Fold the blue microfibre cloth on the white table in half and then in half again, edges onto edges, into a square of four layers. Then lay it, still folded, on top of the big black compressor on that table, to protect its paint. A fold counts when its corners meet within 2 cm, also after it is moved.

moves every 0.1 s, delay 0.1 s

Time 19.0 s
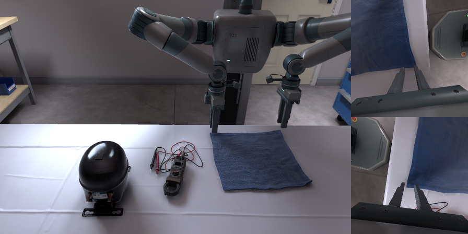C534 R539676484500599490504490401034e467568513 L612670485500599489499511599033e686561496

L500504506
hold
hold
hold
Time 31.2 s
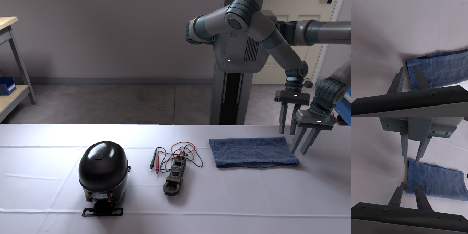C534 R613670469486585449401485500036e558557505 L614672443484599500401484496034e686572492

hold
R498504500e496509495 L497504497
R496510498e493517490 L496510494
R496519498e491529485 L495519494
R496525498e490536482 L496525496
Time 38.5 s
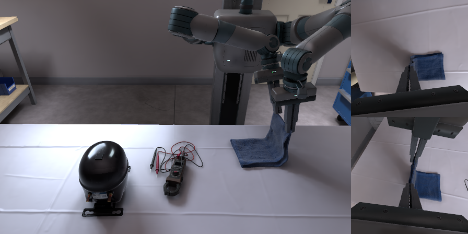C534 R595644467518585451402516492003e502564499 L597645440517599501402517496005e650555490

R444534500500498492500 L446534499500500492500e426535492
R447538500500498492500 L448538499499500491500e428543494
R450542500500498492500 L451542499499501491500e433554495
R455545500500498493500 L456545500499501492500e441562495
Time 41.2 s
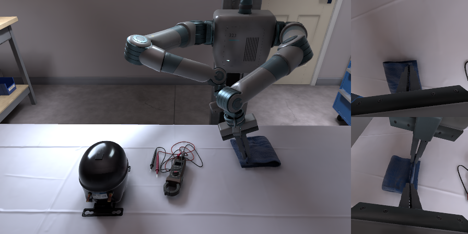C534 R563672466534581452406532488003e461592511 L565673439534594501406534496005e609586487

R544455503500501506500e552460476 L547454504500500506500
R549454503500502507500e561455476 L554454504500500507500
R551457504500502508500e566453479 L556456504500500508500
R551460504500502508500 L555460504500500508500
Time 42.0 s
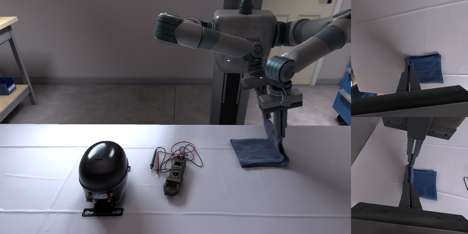C534 R589648467521585451402520491003e493568500 L593649440521598500402521496005e648563486

R472513500500499496500 L472513500501500496500
R458525499500498494500e446529511 L458524499500500494500
R450535499500498493500e436538516 L451534499500500492500
R449542499500498492500e435545520 L450541499499500492500
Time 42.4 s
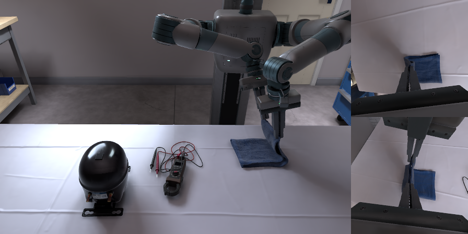C534 R584650467523584451403521491003e487571501 L589651440523597502403523496005e642566485

R453546500500498492500e437548523 L453546499499500492500
R458548500500498493500e447548523 L458548499499501493500
R468543501e459541519 L468543500499501495500
R477535501500499497500e473532514 L478535501
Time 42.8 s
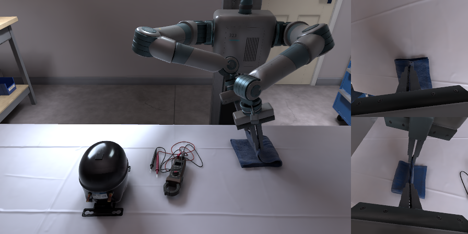C534 R569664466532582452405530488003e467585508 L573665439531595502405531496005e620578485

R487522501 L489522501499500498500
hold
R499504501 L499503501
L500500501
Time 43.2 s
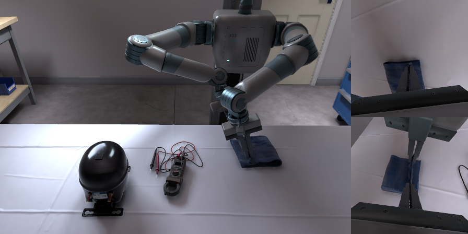C534 R563673466534581452406532488003e461593511 L568674439534594501406534496005e612586486

hold
hold
hold
R501497501500500500516 L502497501500500500514
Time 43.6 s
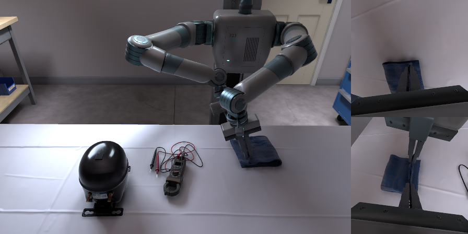C534 R563674466534581452406532488003e460593511 L567675439534594501406534496005e611586486

R501495501500500500531 L501495501500500500529
R499492501 L499492501
R497489501 L497489501
R495484501 L498482502
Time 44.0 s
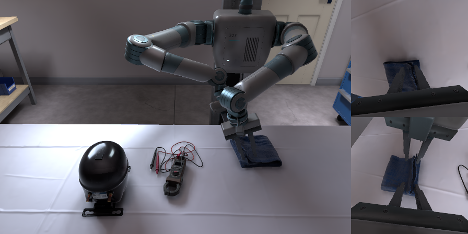C534 R563673466534581452406532488034e460593511 L567673439534594501406534496034e611586486

R494479500501501500507 L502474503500500501500
R494474499502504499500e496481506 L516465508500500503500
R494471497503507498510e497477506 L532458512500500504500
R496473494505511499500 L548456517500500506500e567451498
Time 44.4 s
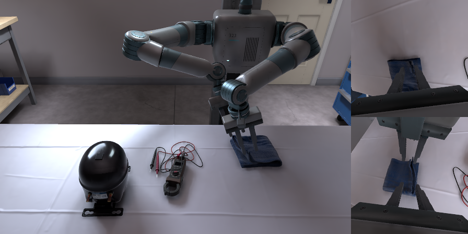C534 R560665466533581452406533491051e458587514 L570664440532595501405532496034e617577486

R498476491507514499512 L559457521500500507500
R501482487509516501500 L567461523500500508500
R503487484510519502516 L571465524500500508500
R505491480510521505500 L573468525501500508500
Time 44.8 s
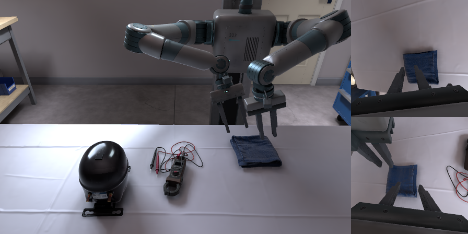C534 R559660463528585454406534506077e460582513 L586653445526597500403526496034e636565486

R506496476510524507521 L574469525501500508500
R509501470511527511500e563484469 L574470525501499508500
R511506464511530514520e577487466 L574470524500499507500
R513513460510532517500 L568472522500500507500
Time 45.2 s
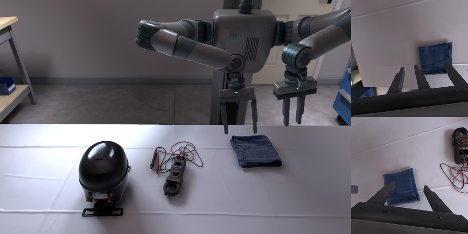C534 R561659454509591460409524534115e473577506 L609643452517599500402517496034e666556492

R513519459508532519506 L558474519501500506500e564493531
R511524467505526517500 L542480515501500504500
R508525476503518513500 L526486510
R503519487501510508500
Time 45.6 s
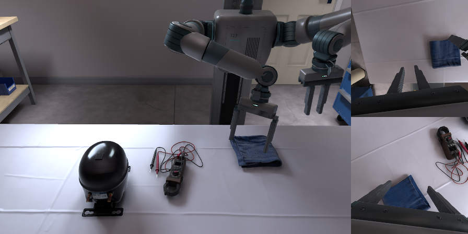C534 R565665442480594471423504563126e501576495 L627636458510599500401510496034e689553502

R500511494 L504495503500500500500
hold
hold
hold
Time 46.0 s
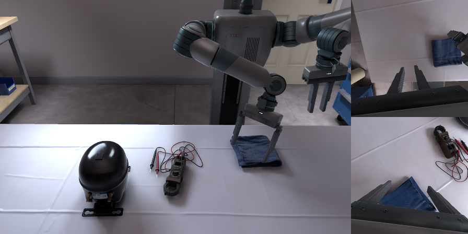C534 R566669439474593473427499568126e510579493 L629635458510599500401510496034e692552504

hold
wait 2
R498499501 L498499501
R497500501 L497499501
hold
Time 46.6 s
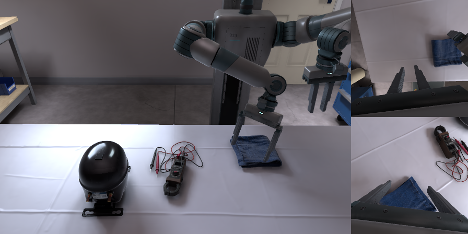C534 R566669439474593473427499568126e510579493 L629635458510599500401510496034e692552504

L497499501
R498499501
hold
hold
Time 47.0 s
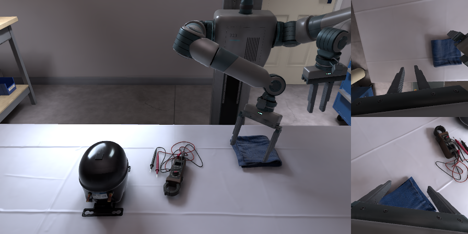C534 R565669439474593473427499568126e510580493 L628635458510599500401510496034e692552504

hold
R501500501503500497460
R502502501506500494460
R503505502509500491460
R503507502511500489460
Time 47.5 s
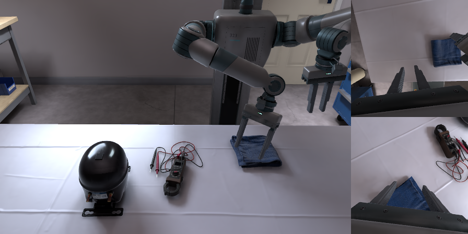C534 R566669439476594475426499568086e509580493 L628635458510599500401510496034e692552504

R503508502512500489460
R503508501512500489461
R501510501511500489500
R499512500510500490500
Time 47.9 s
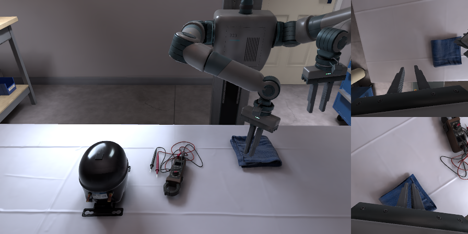C534 R567672440487598487426499568004e505585492 L628635458510599500401510496034e692552504

R496513499507500492500
R494513498505500495500
R491512497
R489510496
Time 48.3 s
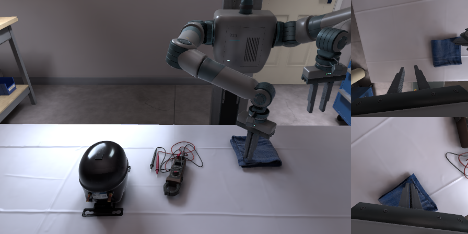C534 R566676439496600496426500568004e502591492 L628635458510599500401510496034e692552504

R488509496
R488509496
hold
R495503499
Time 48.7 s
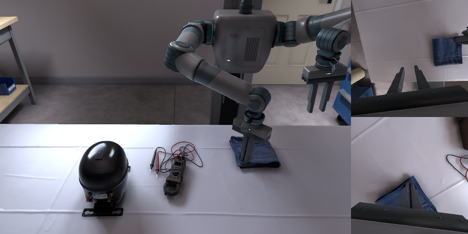C534 R563679438497600497426500568004e500593493 L628635458510599500401510496034e692552504

R497494500497500502500
R499486501495500505540
R500480502491500508540
R502478503489500511540
